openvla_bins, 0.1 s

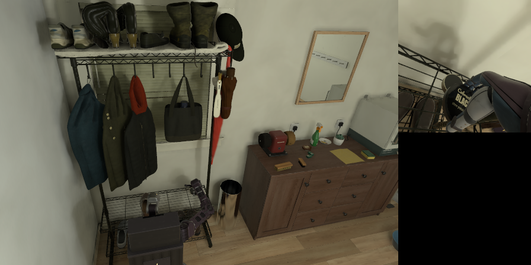R -39 513 2081, -5 87 49, 15 -48 86, 75, tips 13 -3 105, 18 84 106, 3 84 105, -11 80 102, -24 80 89. Camera 1561, 4 -87 -50

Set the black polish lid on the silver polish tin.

127 121 138 128 136 133 190 128 128 128 128 128 128 128 128 128 128 128 128 128 128 128
